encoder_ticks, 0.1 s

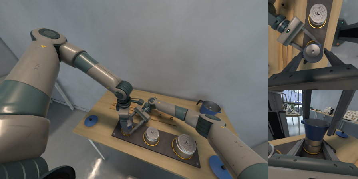R joints 63 9 -91 70 -42 75 -99, 429 152 41, -75 57 -34, 60 80 0, 74. L joints 113 32 -126 135 -92 60 -159, 427 154 122, 0 0 -100, -97 -24 0, 96. Torso joints 754. Base. Camera 139 24 640, 75 21 -63, 26 -96 0
2762,2150,1018,2847,1570,2902,923,74,3339,2417,613,3582,1005,2730,233,96,754,0,0,2048

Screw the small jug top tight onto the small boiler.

2762,2150,1018,2847,1569,2901,923,64,3359,2423,625,3583,1037,2739,247,96,754,0,0,2048
